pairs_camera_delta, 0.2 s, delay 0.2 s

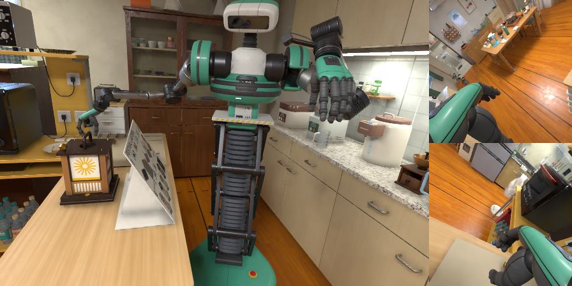R -632 -47 1214, -3 94 33, -100 -1 -6, 42, tips 15 18 124, 24 75 126, 6 75 125, -10 40 66, -22 39 60. L 256 -77 593, -6 95 32, 10 -31 95, 96, tips 15 12 123, 21 -106 124, 4 -106 125, -13 -107 122, -28 -104 102. Base. Camera 1367, 6 -95 -32

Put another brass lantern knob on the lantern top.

R: position x=+4 y=+19 z=+101 rotation rx=+0.3 ry=-10.9 rz=-2.0 grip=+1 thumb thumb_x=+0 thumb_y=+0 thumb_z=+0 ring ring_x=+0 ring_y=+0 ring_z=+0 little little_x=+0 little_y=+0 little_z=+0 | L: position x=+0 y=+0 z=+0 | base forward=+0 left=+0 turn_left=+0.0
